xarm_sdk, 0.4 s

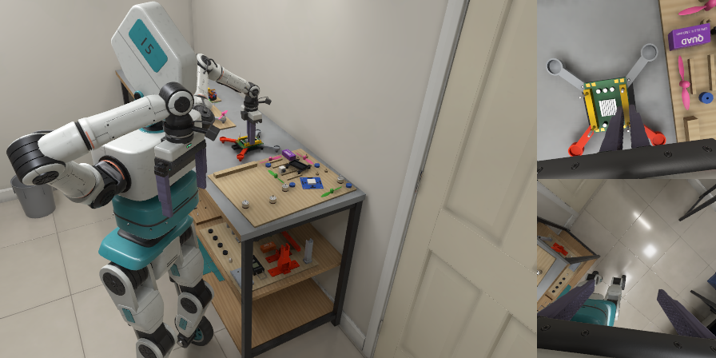R 318 -193 403, 0 0 -100, 0 -100 0, 128. L -8 725 56, 1 0 -100, 84 -55 0, 12. Base. Camera 881 -875 1020, -37 75 -54, 89 46 3
right.set_servo_cartesian([317.9, -193.4, 403.1, -179.9, 0.0, 0.0])
right.set_gripper_position(850)
left.set_servo_cartesian([-7.5, 725.2, 56.3, 179.8, -0.4, 56.8])
left.set_gripper_position(78)
base.move(0.0, 0.0, 0.0)

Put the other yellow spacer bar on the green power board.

right.set_servo_cartesian([317.9, -193.6, 403.1, -179.9, 0.0, 0.0])
left.set_servo_cartesian([-7.6, 725.4, 53.7, 179.8, -0.2, 56.8])
left.set_gripper_position(0)
base.move(0.1, -0.1, 0.0)
